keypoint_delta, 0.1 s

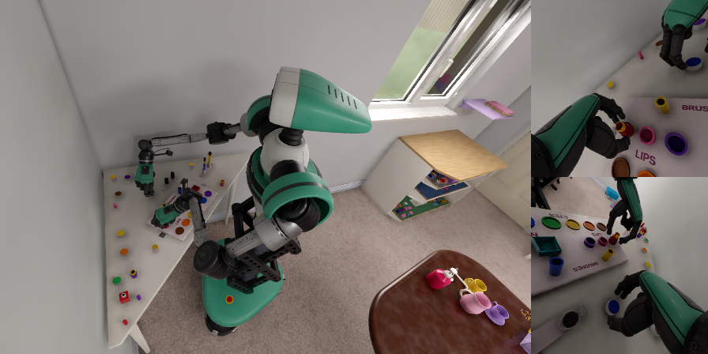R -345 985 771, 1 100 1, 16 1 -99, 40, tips 15 19 124, 24 74 125, 6 74 125, -10 40 66, -21 39 60. L -227 978 595, -3 100 2, 94 2 34, 31, tips 15 -24 124, 24 -71 125, 6 -70 125, -10 -40 64, -21 -39 58. Base. Camera 1019, 16 70 70, 97 -23 0

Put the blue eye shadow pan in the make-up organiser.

R499507500499501502501500493t500500500i500500500m500500500r500500500l501500500 L499484498505501501496501499t500501500i500499500m500499500r500500501l501500502 B500500500
